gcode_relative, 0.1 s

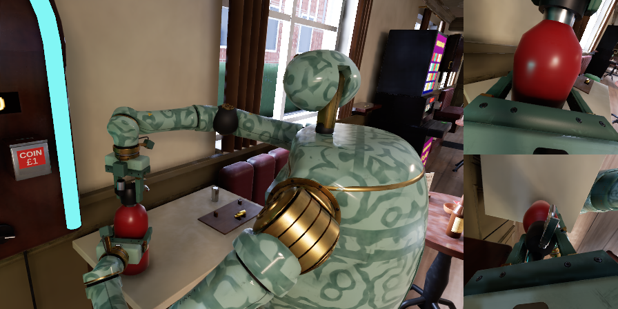R 546 35 243, 0 -2 -100, -99 -14 0, 51. L 549 28 124, 37 -93 0, -93 -37 -1, 93. Base. Camera 3 649 647, 35 -88 -32, -92 -38 6

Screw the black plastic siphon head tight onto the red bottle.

T1 G91 G1 X0.9 Y-0.2 Z0.0 A0.1 B-0.1 C-12.3 S41.3
T2 G91 G1 X0.0 Y0.0 Z0.0 A0.0 B0.0 C0.0 S82.7
